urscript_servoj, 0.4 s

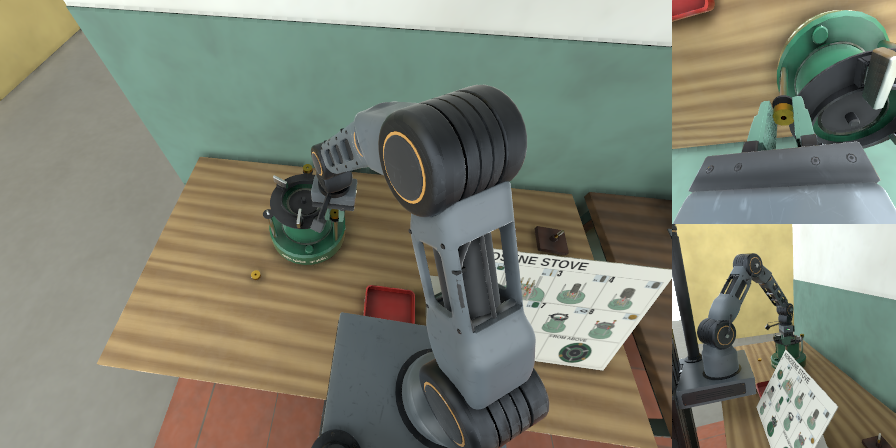R joints -34 32 108 -1 40 -146, 422 247 194, 0 -1 -100, -2 100 -1, 23. Torso joints 587. Base. Head 9 58. Camera 8 177 820, 52 8 -85, 16 -99 0
servoj([-0.6019, 0.5592, 1.8888, -0.0120, 0.7028, -2.5483])
rq_move(193)
set_torso([0.587])
set_base([0.000, 0.000, 0.0000])
set_head([0.1601, 1.0190])

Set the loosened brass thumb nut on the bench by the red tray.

servoj([-0.6003, 0.5494, 1.8907, -0.0069, 0.7079, -2.7481])
rq_move(255)
set_base([0.000, 0.000, 0.0002])
